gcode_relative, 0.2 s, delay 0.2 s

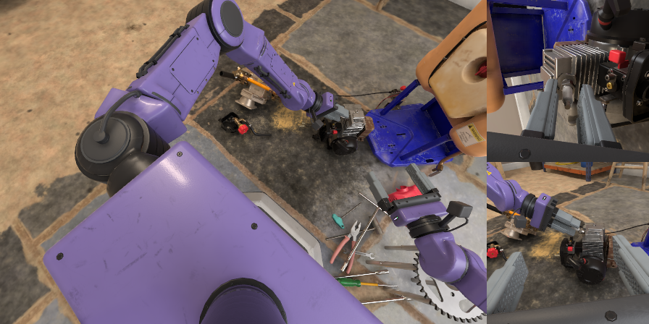R 478 -114 305, 60 77 -20, 80 -59 11, 94. L 650 89 183, 58 -66 -47, -20 44 -87, 24. Camera 92 39 806, 28 26 -92, 69 -73 0

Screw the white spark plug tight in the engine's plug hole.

T2 G91 G1 X-0.1 Y0.1 Z0.0 A-12.5 B16.4 C9.1 S18.2
